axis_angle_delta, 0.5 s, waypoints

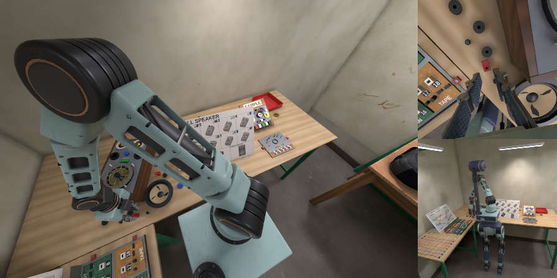R 233 360 870, 0 0 -100, 91 -41 0, 28. Base. Head -24 52. Camera -11 104 1549, 56 -25 -79, -41 -91 0

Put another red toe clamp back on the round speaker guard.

position: 0.1 0.0 -4.2; rotation: 0.46 -0.28 0.84 0.8
base: 0.0 0.0 0.0
head: 0.1 0.0
